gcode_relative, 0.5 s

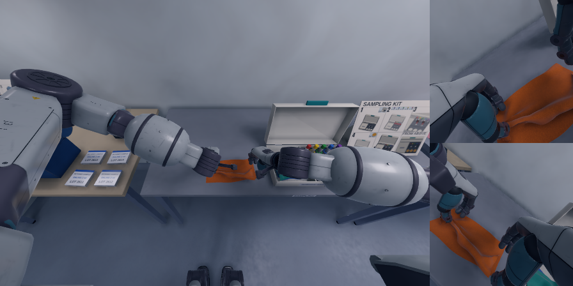R 469 -189 89, -1 0 -100, 98 18 -1, 56, tips 21 20 153, 30 96 155, 6 96 155. L 513 6 34, -1 -1 -100, -100 0 1, 27, tips 21 -34 153, 30 -82 155, 5 -82 155. Base. Head 0 50. Camera 135 0 671, 64 0 -77, 0 -100 0

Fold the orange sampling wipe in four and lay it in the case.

T1 G91 G1 X0.0 Y0.0 Z0.0 A0.0 B0.0 C0.0 S55.5
T2 G91 G1 X-0.6 Y0.7 Z-7.0 A0.1 B0.0 C0.5 S27.1
